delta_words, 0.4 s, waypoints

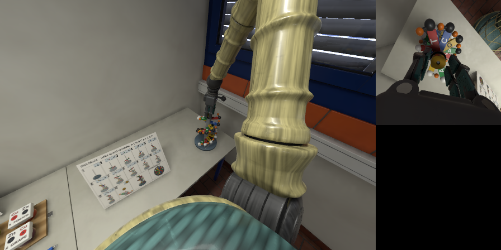R 149 529 683, 0 100 1, -45 1 -89, 42. Base. Head -42 43. Camera 836, 0 68 73, 100 0 0

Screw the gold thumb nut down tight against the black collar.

R near 1 tipaway 0 close 38 B500500500
